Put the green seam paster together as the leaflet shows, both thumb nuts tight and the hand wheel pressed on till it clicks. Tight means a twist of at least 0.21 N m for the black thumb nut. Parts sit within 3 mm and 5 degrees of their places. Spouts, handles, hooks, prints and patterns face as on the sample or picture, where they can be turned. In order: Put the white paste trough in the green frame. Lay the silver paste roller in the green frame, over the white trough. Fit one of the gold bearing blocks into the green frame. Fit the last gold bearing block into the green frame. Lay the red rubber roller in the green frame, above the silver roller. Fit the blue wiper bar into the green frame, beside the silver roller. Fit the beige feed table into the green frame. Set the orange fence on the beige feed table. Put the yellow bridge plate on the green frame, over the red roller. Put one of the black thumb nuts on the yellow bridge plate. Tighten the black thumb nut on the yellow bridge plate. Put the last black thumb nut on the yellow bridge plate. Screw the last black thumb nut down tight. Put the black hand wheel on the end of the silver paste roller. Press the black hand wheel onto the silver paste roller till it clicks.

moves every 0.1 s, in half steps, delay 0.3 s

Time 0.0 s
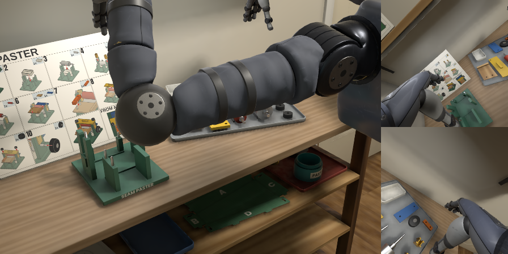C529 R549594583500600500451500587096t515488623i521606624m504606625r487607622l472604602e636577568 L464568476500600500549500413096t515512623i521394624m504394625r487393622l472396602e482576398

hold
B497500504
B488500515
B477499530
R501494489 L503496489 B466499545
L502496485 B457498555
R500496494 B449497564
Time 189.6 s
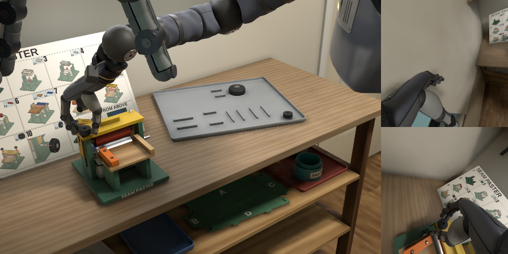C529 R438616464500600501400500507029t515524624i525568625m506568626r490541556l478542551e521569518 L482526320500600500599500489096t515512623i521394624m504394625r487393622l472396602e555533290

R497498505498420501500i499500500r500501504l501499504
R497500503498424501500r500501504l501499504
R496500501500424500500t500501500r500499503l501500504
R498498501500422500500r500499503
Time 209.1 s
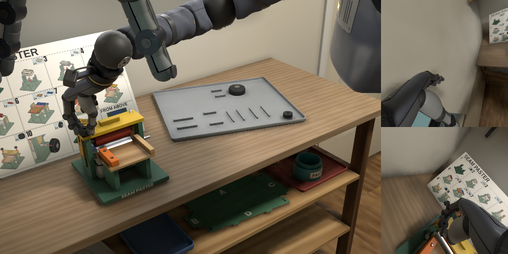C529 R437617463500600499420500560016t509532623i525560624m506566625r490541559l479540553e514565508 L482526320500600500599500489096t515512623i521394624m504394625r487393622l472396602e555533290

R501500502500500500500t518536483i497488495m498480491l500501499
Rt519536483r500501499l500501499
Rm498479490r500501499
Rt518536483i496486495m500480491
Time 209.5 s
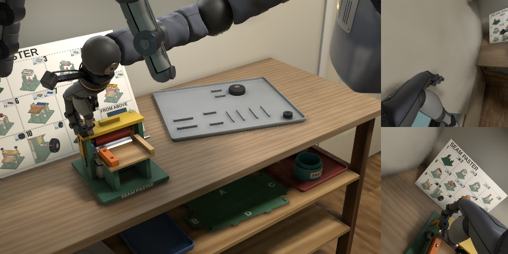C529 R437617463500600500432500573016t506532623i525558624m507566625r490542557l478541551e512566502 L481526320500600500599500489096t515512623i521394624m504394625r487393622l472396602e555533290

hold
R501498502t518535484i497487494m500482491
R501500502500498500500t510518495i498493498m501491497
R501500502500492500500t499500500i501500500m501500500
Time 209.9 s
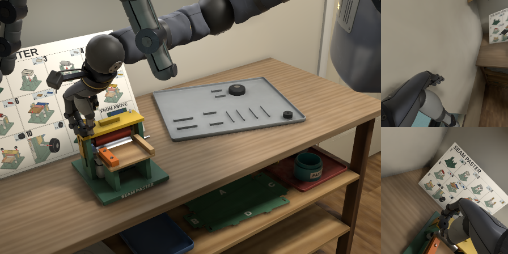C529 R437617463500600499429500571016t508532623i524560625m504565625r490543556l478542551e513566503 L482526320500600500599500489096t515512623i521394624m504394625r487393622l472396602e555533290

R501498502500488500500t499499500i500502500m500502500
R502500501500488500500t500498500i500503500m500503500
R502494501500490500500t501497500i500504500m500504500
R501482502t503490500i500509500m501508500r500499502l500499502
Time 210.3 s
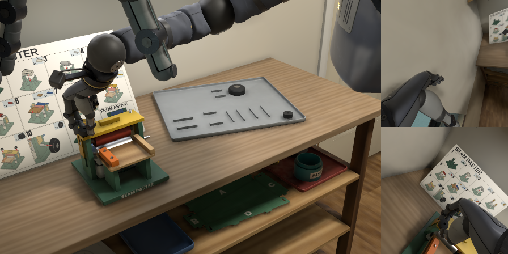C529 R437617463499600500425500566020t507529624i525561625m504567625r490543556l478542551e513566505 L482526320500600500599500489096t515512623i521394624m504394625r487393622l472396602e555533290

R500474500t505492500i499510500m501506500r500499504l500499503
R499474498t505495500i499507500m501502500r500497505l501497504
R499482498t504499500r500499506l501499505
R500492500m501498500r500500504
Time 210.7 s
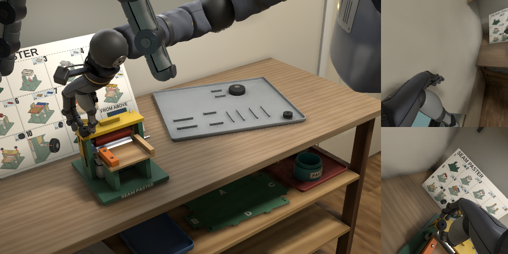C529 R437614463499600500422500563035t510522624i525570625m505574625r490542558l478541552e513565507 L482526321500600500599500489096t515512623i521394624m504394625r487393622l472396602e555533290

Rt502500500r500501503l500500503
Rr500500502
Rr500500502l500500502
Re503510495
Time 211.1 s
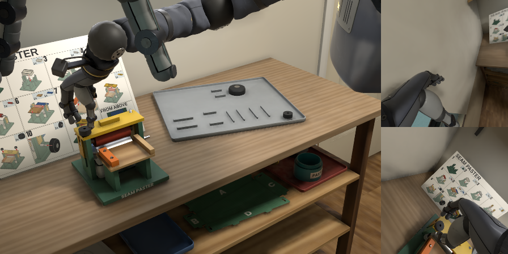C529 R437611463499600500422500563037t514521624i524572625m506572625r490541564l478539558e513564507 L482526320500600500599500489096t515512623i521394624m504394625r487393622l472396602e555533290

Rr500500501e512532484
R499500498e522548473
Re524552466
Re525550462
Re526548458
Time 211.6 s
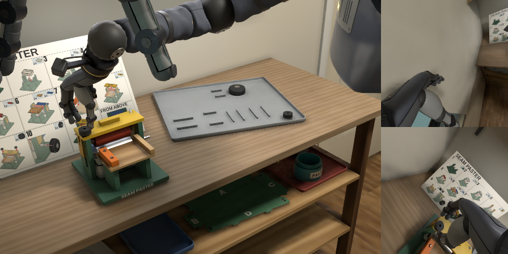C529 R437611463500600499422500563037t515521624i524572625m506572625r490541566l478539559e515570504 L482526320500600500599500489096t515512623i521394624m504394625r487393622l472396602e555533290

Re525544454
Re524540452
Re525534448
Re524530444
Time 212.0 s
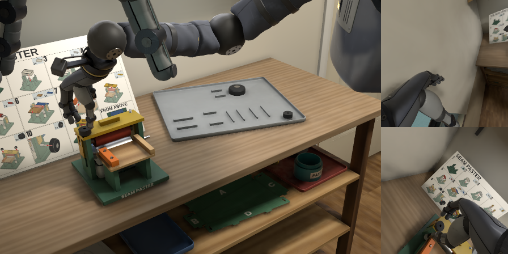C529 R437611463500600499422500563037t515521624i524572625m506572625r490541566l478539559e521580495 L482526320500600500599500489096t515512623i521394624m504394625r487393622l472396602e555533290

Re522524444
hold
hold
R501500502
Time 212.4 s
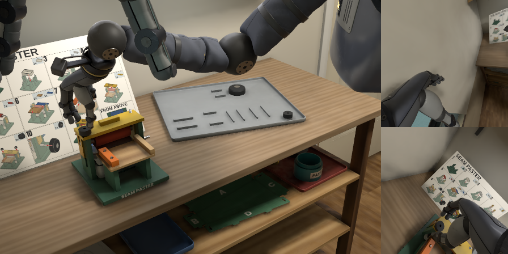C529 R437611463500600499422500563037t515521624i524572625m506572625r490541566l478539559e526587483 L482526320500600500599500489096t515512623i521394624m504394625r487393622l472396602e555533290

hold
hold
R502476506t500497500i499504500m500504500e490492517
R507454517500498500500e488488530
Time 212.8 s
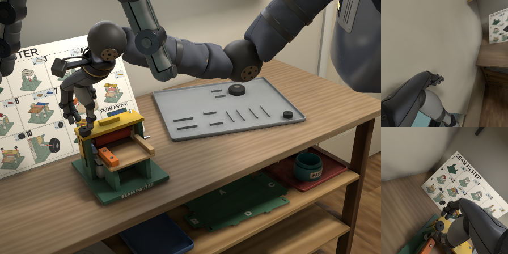C529 R437611463500600500422500563037t515521624i524572625m506572625r490541566l478539559e526587482 L482526320500600500599500489096t515512623i521394624m504394625r487393622l472396602e555533290

R515458541500492500500e501498543
R524476564499488498500e521512552
R531496583499486498500e536524556
R534510592500482500500
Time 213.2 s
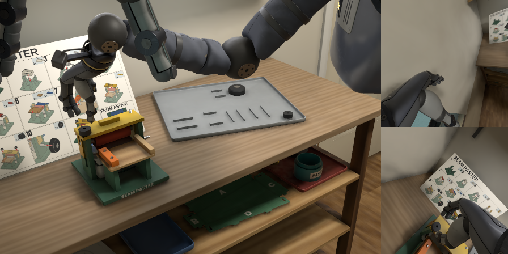C529 R439604467499600500421500561043t515518624i523576625m506576625r490541566l478539559e525586488 L482526320500600500599500489096t515512623i521394624m504394625r487393622l472396602e555533290

R535518596500482500500
R535518596500482500500
R537518596500482500500
R540518593500482500500
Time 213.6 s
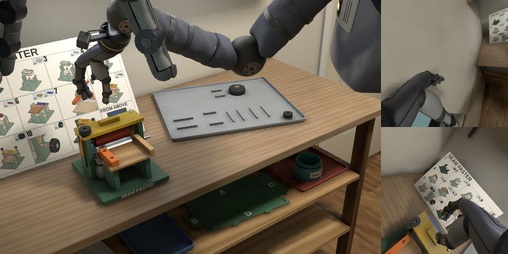C529 R445605484500600500415500552043t515518624i523576625m506576625r490541566l478539559e535591502 L482526320500600500599500489096t515512623i521394624m504394625r487393622l472396602e555533290

R545518589500482500500
R553520587500480500500
R561520581500478500500
R567522577500478500500
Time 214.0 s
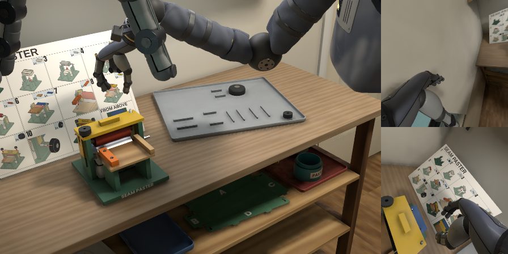C529 R454610507500600500408500538043t515518624i523576625m506576625r490541566l478539559e548593518 L482526321500600500599500489096t515512623i521394624m504394625r487393622l472396602e555533290

R570522574500478500500
R571522572500478500500
R576522564499478498500
R580522559499478498500
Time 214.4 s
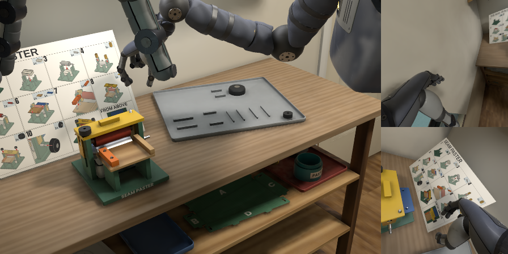C529 R468614524500600500402500522043t515518624i523576625m506576625r490541566l478539559e567592531 L482526321500600500599500489096t515512623i521394624m504394625r487393622l472396602e555533290

R588522549500478500500
R594524539500478500500
R596524532500478500500
R598522525500478500500
